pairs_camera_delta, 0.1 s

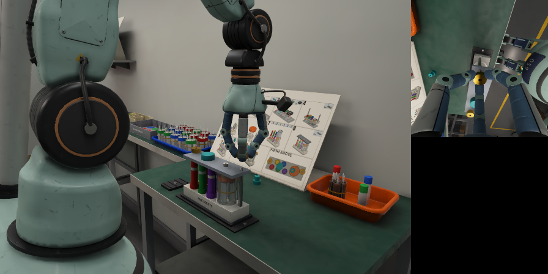R 82 34 639, 0 97 25, -94 9 -33, 20, tips 0 -17 147, 16 10 146, -16 9 147. Base. Camera 360, 0 -97 -25

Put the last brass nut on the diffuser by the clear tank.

position x=-2 y=+11 z=+5 rotation rx=+0.3 ry=-2.3 rz=-0.4 grip=-14 thumb thumb_x=+0 thumb_y=+11 thumb_z=-5 index index_x=-13 index_y=-8 index_z=-7 middle middle_x=+15 middle_y=-9 middle_z=-8
